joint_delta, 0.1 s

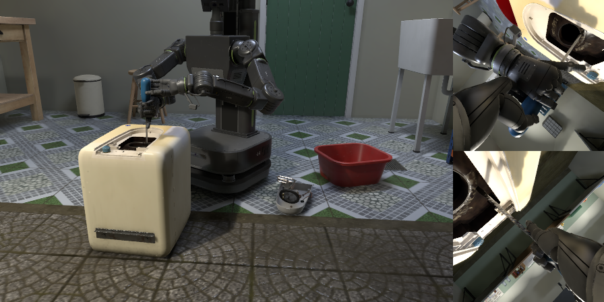R joints 67 -1 -85 69 -15 -51 -8, 677 120 505, 95 -32 -6, 31 94 -16, 0, tips 53 82 65, 19 39 47, 4 31 62, -9 29 61, -24 44 68. L joints 41 44 -33 96 103 -36 -144, 636 148 573, 95 -32 1, 31 92 21, 25, tips 11 -21 104, 14 -60 106, 3 -58 104, -11 -53 102, -23 -52 92. Torso joints 228. Base. Camera 1472 1119 779, -76 -57 -31, -60 80 0

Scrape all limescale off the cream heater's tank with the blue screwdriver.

R490519495556492467495500t501499502i500502500m500501495r500500496l500500499 L490521490534486522524485t501459478i502530488m502512496r502505499l500501500 B500500500
